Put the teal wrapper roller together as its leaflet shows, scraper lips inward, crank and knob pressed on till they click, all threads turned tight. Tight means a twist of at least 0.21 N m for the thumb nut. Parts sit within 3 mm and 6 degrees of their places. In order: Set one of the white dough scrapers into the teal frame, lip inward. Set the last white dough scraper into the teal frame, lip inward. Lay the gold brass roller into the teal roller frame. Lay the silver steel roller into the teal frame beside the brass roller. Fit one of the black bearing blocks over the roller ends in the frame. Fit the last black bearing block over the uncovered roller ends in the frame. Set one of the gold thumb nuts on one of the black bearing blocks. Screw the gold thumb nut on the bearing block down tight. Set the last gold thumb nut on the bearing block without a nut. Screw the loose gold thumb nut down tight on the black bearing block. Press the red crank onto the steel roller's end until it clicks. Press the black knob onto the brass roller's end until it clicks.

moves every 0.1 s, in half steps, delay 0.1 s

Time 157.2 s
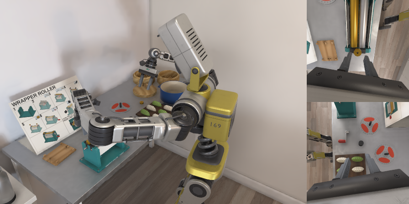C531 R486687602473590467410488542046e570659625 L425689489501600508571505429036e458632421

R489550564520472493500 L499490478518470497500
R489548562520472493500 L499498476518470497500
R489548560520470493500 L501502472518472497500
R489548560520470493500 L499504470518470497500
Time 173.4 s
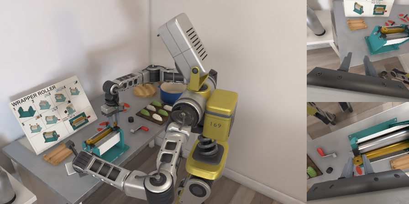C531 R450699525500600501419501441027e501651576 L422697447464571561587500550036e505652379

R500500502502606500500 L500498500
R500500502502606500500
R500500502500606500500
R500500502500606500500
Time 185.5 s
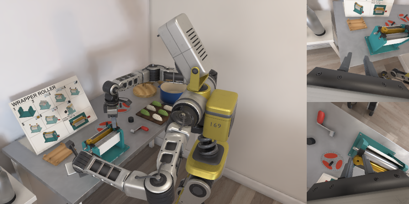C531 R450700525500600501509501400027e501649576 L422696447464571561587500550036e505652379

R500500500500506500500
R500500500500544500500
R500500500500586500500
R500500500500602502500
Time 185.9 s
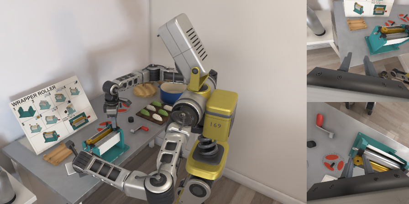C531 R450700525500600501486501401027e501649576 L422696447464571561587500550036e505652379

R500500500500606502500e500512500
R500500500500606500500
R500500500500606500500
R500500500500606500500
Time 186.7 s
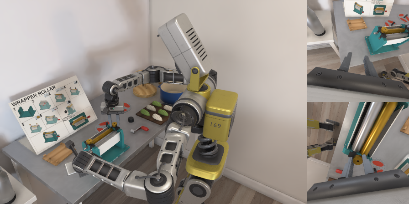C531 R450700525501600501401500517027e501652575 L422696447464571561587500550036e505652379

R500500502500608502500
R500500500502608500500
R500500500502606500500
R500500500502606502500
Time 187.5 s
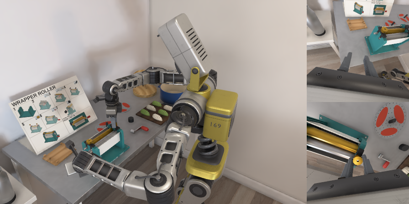C531 R450700525501600501521499598027e501654575 L422696447464571561587500550036e505653379

R500500500502606500500
R500500500502606500500
R500500500502606500500
R500500500502606500500
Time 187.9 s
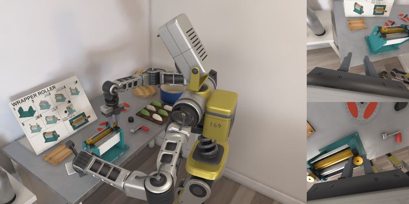C531 R450700525501600501585499552027e501655575 L422696447464571561587500550036e505653379

R500500500500608502500
R500500500500608502500
R500500500500598500510e500512496
R500500500500560500508
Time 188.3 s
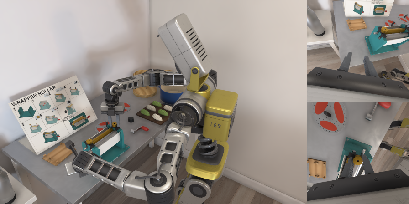C531 R450700525500600501597500475027e501657574 L422696447464571561587500550036e505652379

R500500500500522500500
hold
R500500500500492500500
R500500500500454500500
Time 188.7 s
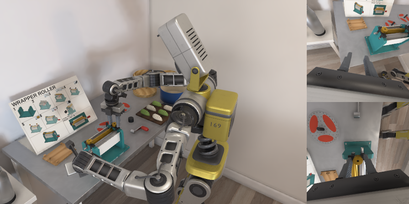C531 R450700525501600501591500458035e501658574 L422696447464571561587500550036e505652379

R500500500500414500500
R500500500500398500500
R500500500500396500500
R500500500500394500500
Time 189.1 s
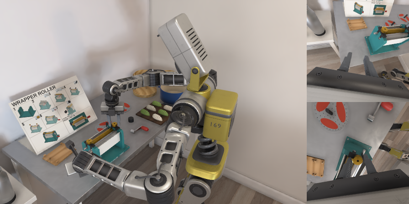C531 R450700525500600501598499520035e501656575 L422696447464571561587500550036e505652379

R500500500500394498500
R500500500500394498500
R500500500500394500500
R500500500498394500500
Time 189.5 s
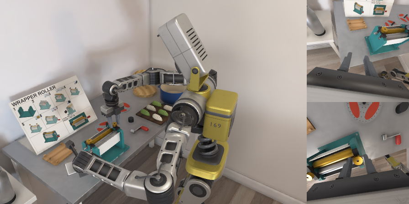C531 R450700525501600501554498584035e501654575 L422696447464571561587500550036e505652379

R500498500498394500500
R500500500500394500500
R500500500500394500500
R500500500500394498500e500504498
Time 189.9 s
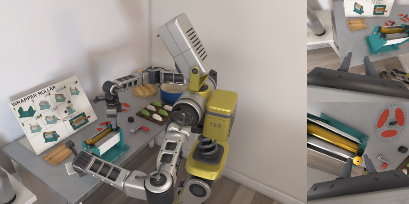C531 R450700525500600501476499597035e501652575 L422696447464571561587500550036e505652379

R500500500500394500500
R500500500500394500500
R500500502500394500500
R500500500500394498500
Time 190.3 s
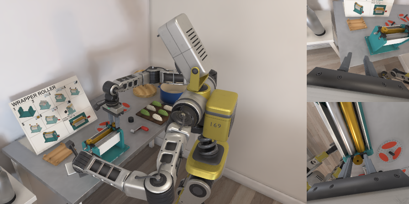C531 R450700525500600502414499550035e501652575 L422696447464571561587500550036e505652379

R500500500500394498500
R500500498500394500500
R500500500498394500500
R500500500500394498500
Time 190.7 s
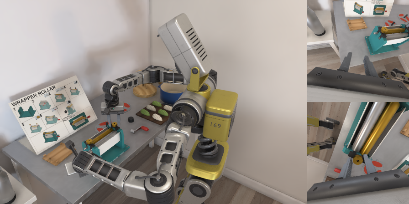C531 R450700525500600501404500472035e501651576 L422696447464571561587500550036e505652379

R500500500500394498500
R500500498500394500500
R500500500500394500500
R500500500500394498500
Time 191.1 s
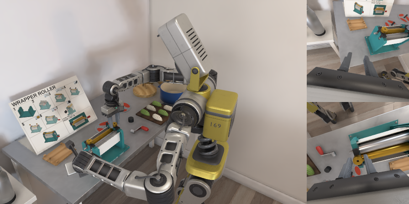C531 R450700525500600501453501412035e501650576 L422696447464571561587500550036e505652379

R500500500500402498500
R500500500500438500500
R500500500500478500500
hold
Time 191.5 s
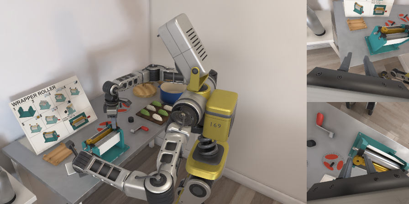C531 R450700525500600501509501400035e501649576 L422696447464571561587500550036e505652379

hold
R500500500500500500486
hold
hold
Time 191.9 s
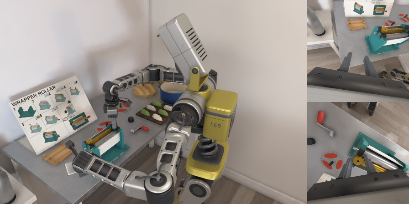C531 R450700525500600501509501400026e501649576 L422696447464571561587500550036e505652379

hold
R500500500500508500500
R500500500500546500494
R500500500500584502500
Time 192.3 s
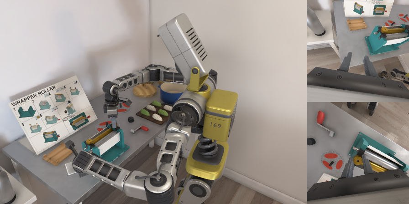C531 R450700525500600501502501400026e501649576 L422696447464571561587500550036e505652379

R500500500500600502500
R500500500500604502500
R500500500500606502500e500508500
R500500500500606502500
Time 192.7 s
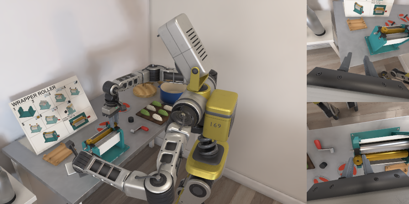C531 R450700525500600501433501426025e501650576 L422696447464571561587500550036e505652379

R500500500500606500500
R500500500500606502500
R500500500500604502500
R500500500500604502500
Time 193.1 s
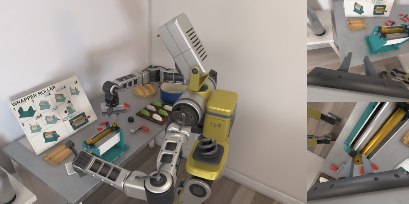C531 R450700525500600501400500496025e501651575 L422696447464571561587500550036e505653379

R500500500500606502500
R500500500502606502500
R500500500502606502500e502510500
R500500500500606502500
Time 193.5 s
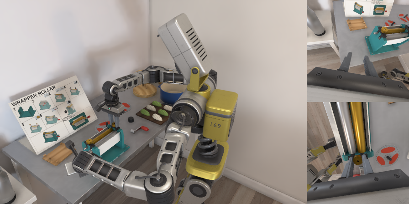C531 R450700525501600502428499569025e501652575 L422696447464571561587500550036e505652379

R500500500500604502500
R500500500502604502500
R500500500502606500500
R500500500502606500500
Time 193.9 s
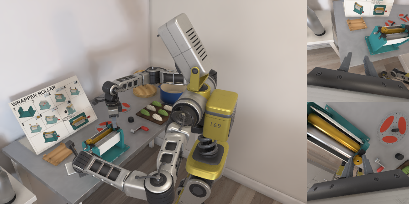C531 R450700525501600501499499600025e501653575 L422696447464571561587500550036e505652379

R500500500502606502500
R500500500502606502500
R500500500502606500500
R500500500502604500500e500516494
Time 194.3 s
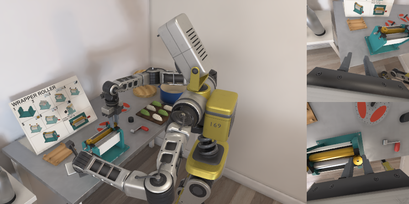C531 R450700525500600501571499570025e501655575 L422696447464571561587500550036e505652379

R500500500502604500500
R500500500500598500500
R500500500500564500500
hold
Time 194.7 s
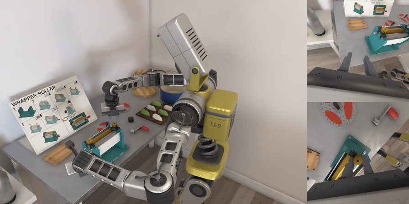C531 R450700525501600501600499507026e501657574 L422696447464571561587500550036e505652379

hold
hold
R500500500500504500510
hold
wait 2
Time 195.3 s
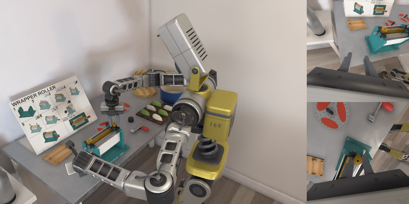C531 R450700525501600501600499502026e501657574 L422696447464571561587500550036e505652379

hold
hold
hold
hold
R500500500500456500500
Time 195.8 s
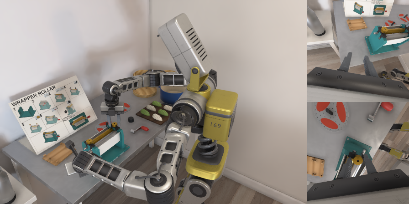C531 R450700525501600501600499501036e501657574 L422696447464571561587500550036e505652379

R500500500500412500500
R500500500500396500500
R500500500500396498500
R500500500500396498500
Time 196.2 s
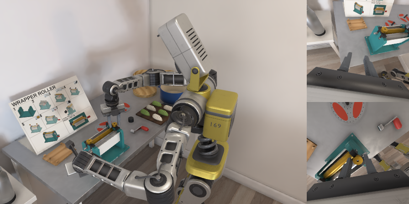C531 R450700525500600501581499559036e501655574 L422696447464571561587500550036e505652379

R500500500498396500500
R500500502498396500500
R500498502500398500500
R500498500500398500500
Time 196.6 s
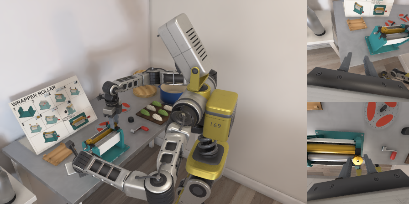C531 R450700525501600501515499599036e501653575 L422696447464571561587500550036e505652379

R500496498500404498500
R500478500500440498500
R502456502498478502490
R508446510496490506500
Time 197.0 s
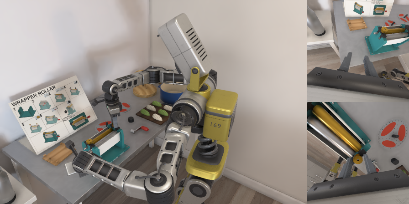C531 R450697525501600501461499592036e501650575 L422696447464571561587500550036e505652379

R517452523492488510500
R532480544485484515500
R547512562483480519500
R553532571483478519500
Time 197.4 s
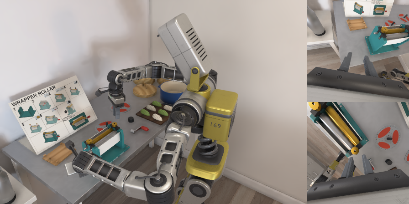C531 R456690532491599493451502587026e509651593 L422696447464571561587500550036e505652379

R553542569483480517500
R553550565483480517500
R553552565483480517500
R549556562485480517500
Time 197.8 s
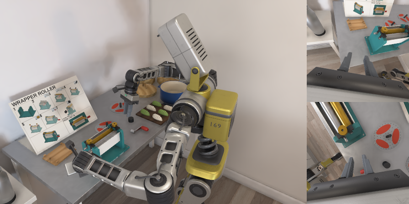C531 R468699547479595478437504578026e531662613 L422696447464571561587500550036e505652379

R547562558485480517500
R538566548485482515500
R528566535487484513500
R513556517492488510500
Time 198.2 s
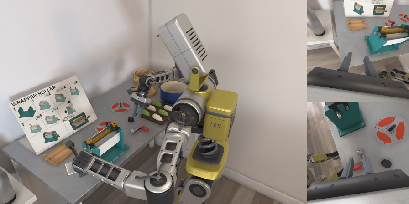C531 R477713558471589464426504567026e553669621 L422696447464571561587500550036e505652379

R502540502496494506500
R500520498498498504500
hold
hold
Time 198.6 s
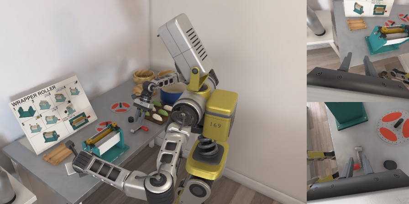C531 R478720559469586460423502564026e556671621 L422696447464571561587500550036e505652379

hold
R498500500
hold
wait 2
R496520494500498498500
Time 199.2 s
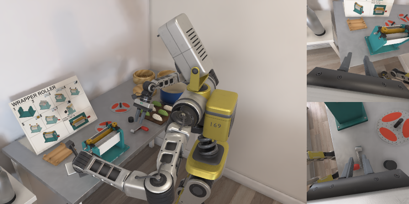C531 R478720559469586460423502564026e556671621 L422696447464571561587500550036e505652379

R493538488
R491544486500498500500
R492538490
R494532492
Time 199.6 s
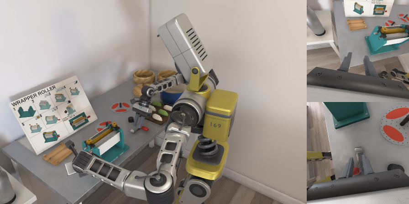C531 R476729557470586459422503563026e553675618 L422696447464571561587500550036e505652379

R494524494
R498514496
hold
hold
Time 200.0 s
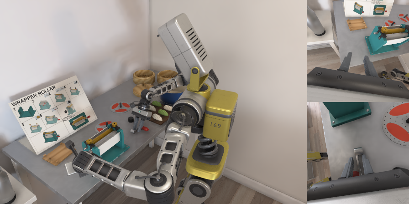C531 R476732556470586459422503563026e552677617 L422696447464571561587500550036e505652379

R500500500500500500474
hold
hold
hold
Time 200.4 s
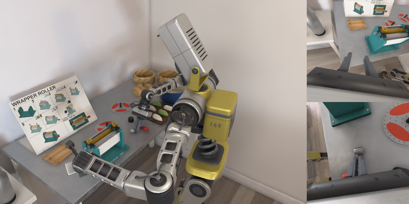C531 R476732556470586459422503563005e552677617 L422696447464571561587500550036e505652379

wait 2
R500482500498496500500
R498466498498490500500
R496464496498480502500
R496472492496470504500
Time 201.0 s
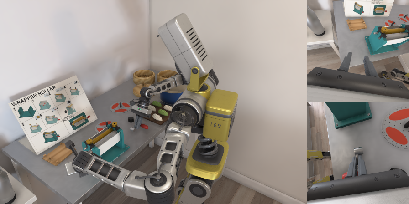C531 R476727555473586456417503556005e551675618 L422696447464571561587500550036e505652379

R496476490496464504500
R495480488496464504500
R493482488498464504500
R492484490498464504500
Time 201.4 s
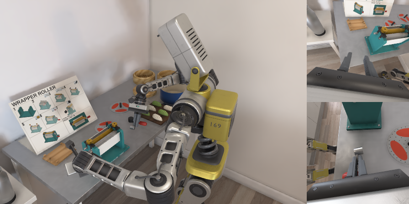C531 R474722553484584448405502532005e546674617 L422696447464571561587500550036e505652379

R491486488498462504500
R489486487500462504500
R489486485502464504500
R489486485502464504500
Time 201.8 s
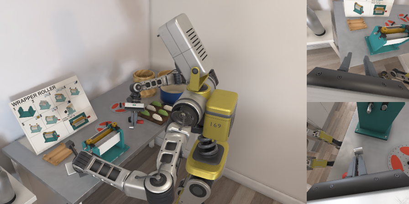C531 R472719550497583444400499504005e538674613 L422696447464571561587500550036e505652379

R487486485502464504500
R485486485502464502500
R485486485502464502500
R485486485502462502500
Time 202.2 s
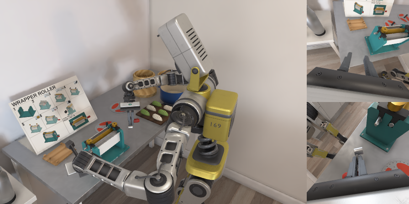C531 R469716547511584446403497476005e528672607 L422696447464571561586500550036e505652379

R483486485504462502500
R481484483504464502500
R481484481504464500500
R481484483504464500500
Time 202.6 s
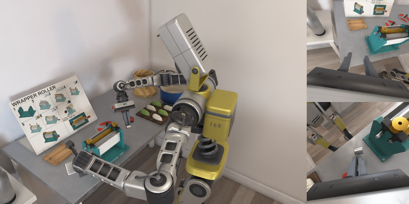C531 R465713543524585454414497449005e517669598 L422696447464571561586500550036e505652379

R479484481504464500500
R477484481506464500500
R477486481506466500500
R477490481504470500500
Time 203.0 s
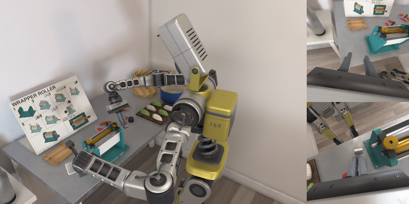C531 R460709539536587465431499428005e507663586 L422696447464571561586500550036e505652379

R483498483502478500500
R489502485502486500500
R494502494502492500500
R498500498
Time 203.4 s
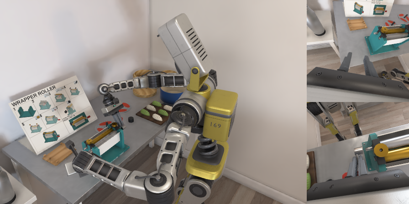C531 R457709536540587471441501419005e503661577 L422696447464571561587500550036e505652379

hold
hold
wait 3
R498498498
R496498494
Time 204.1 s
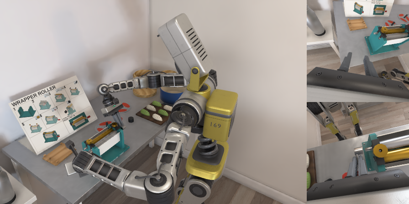C531 R457709536540587471441501419005e502661577 L422696447464571561587500550036e505652379

R494498492
R494498492
R492498492
R492500490
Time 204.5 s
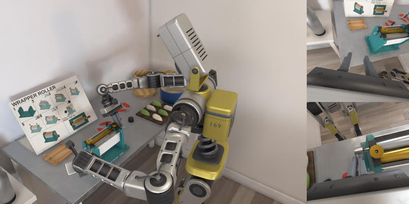C531 R455709534540587471441501419005e501660574 L422696447464571561587500550036e505652379

R494500490
R494500492
R494500492
R492500492
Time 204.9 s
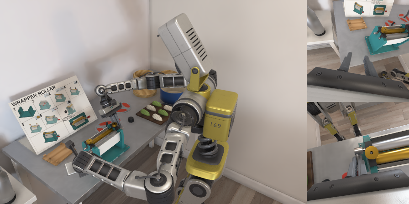C531 R454709532540587471441501419005e500660571 L422696447464571561587500550036e505652379

R494500492
hold
hold
hold
R496500494498502500500
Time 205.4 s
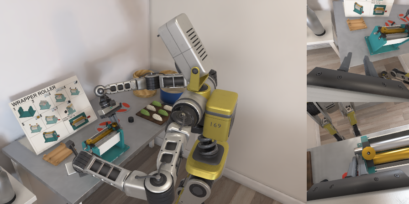C531 R453709532540587471441500419005e500659570 L422696447464571561587500550036e505652379

R492500490498504500500
R489500483498506502500
R487500479496506504500
R487498479496506504500
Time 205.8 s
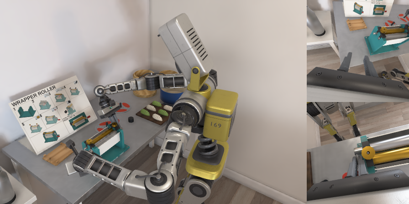C531 R453709531540587470440500420005e500659568 L423696447464571561587501550036e505652379

hold
hold
R494500490498504502500
R498500496498502502500
R504500502500500502500
